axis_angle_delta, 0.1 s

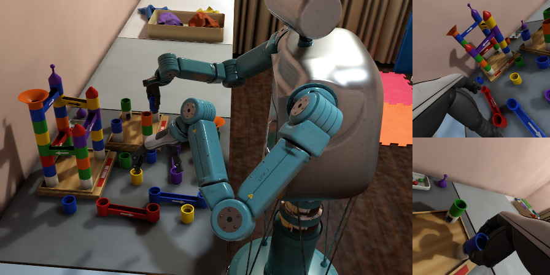R 557 -312 841, 1 1 -100, 50 -87 -1, 31, tips 15 22 124, 21 69 125, 4 68 125. L 462 167 916, 0 0 -100, -100 0 0, 96, tips 15 12 123, 21 -106 124, 4 -106 125. Base. Camera 302 1092 1663, 3 -82 -57, -100 -6 4

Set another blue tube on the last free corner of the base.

right position: 0.0 0.0 -0.9; gripper: 1.6; thumb: 0.2 1.5 -0.3; index: -0.1 -1.0 -0.2; middle: 0.0 -0.3 -0.1
left position: 0.0 0.0 0.0
base: 0.0 0.0 0.0
